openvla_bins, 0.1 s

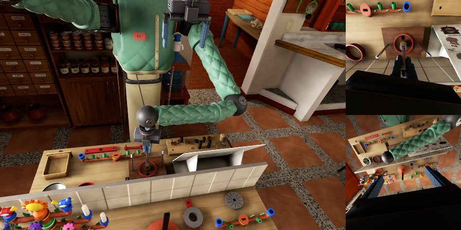R 35 -225 626, -9 75 65, 97 -7 21, 110. L -120 163 935, -8 76 65, 100 9 1, 11. Base. Camera 975, 9 -76 -65

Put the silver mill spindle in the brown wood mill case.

128 128 128 128 128 128 255 128 129 129 128 128 128 1 128 128 128
